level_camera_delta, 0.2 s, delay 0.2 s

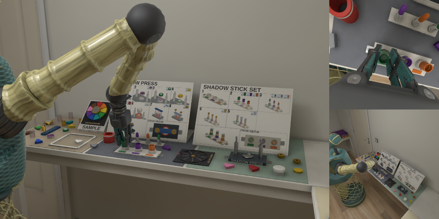R -187 531 1413, 7 97 23, 94 1 -33, 24. Base. Camera 584, 0 27 96, 100 1 0

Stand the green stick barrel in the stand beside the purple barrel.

R500503500500500500494 B500500500
